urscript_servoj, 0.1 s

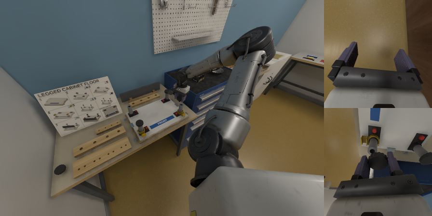R joints 42 134 -85 109 -65 52 -87, 93 -689 1012, 0 0 -100, 83 -56 0, 46. L joints 24 -11 138 48 6 9 140, 74 360 392, -31 43 -84, 93 31 -19, 94. Torso joints 337. Base. Head -85 44. Camera 167 -82 1490, 6 -72 -69, -100 -9 0
servoj([0.7265, 2.3419, -1.4749, 1.9102, -1.1329, 0.9045, -1.5264]) # right
rq_move(131) # right
servoj([0.4217, -0.1903, 2.4076, 0.8406, 0.1018, 0.1502, 2.4363]) # left
rq_move(0) # left
set_torso([0.337])
set_base([0.000, 0.000, 0.0000])
set_head([-1.4823, 0.7678])

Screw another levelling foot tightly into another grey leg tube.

servoj([0.7874, 2.3685, -1.5168, 1.8750, -1.1350, 0.9479, -1.7632]) # right
rq_move(147) # right
servoj([0.4228, -0.1900, 2.4083, 0.8403, 0.1015, 0.1511, 2.4356]) # left
set_base([0.000, 0.000, -0.0001])
set_head([-1.4803, 0.7690])
